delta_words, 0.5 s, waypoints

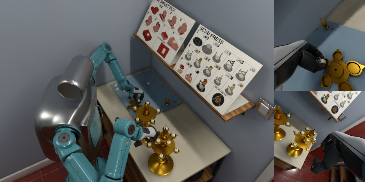R 39 929 584, 0 100 0, 92 0 40, 31, tips 16 15 107, 16 78 107, 6 43 74. L 4 1305 1206, 0 100 0, -88 0 -47, 14, tips 16 -32 124, 24 -61 125, 6 -61 125. Base. Camera 1347, 0 71 71, 100 1 0

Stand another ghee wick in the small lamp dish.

R right 0 close 1t500500500i500500500m500500500 L down 9 tipaway 0 close 14t500495499i500502500m500502499 B500500500
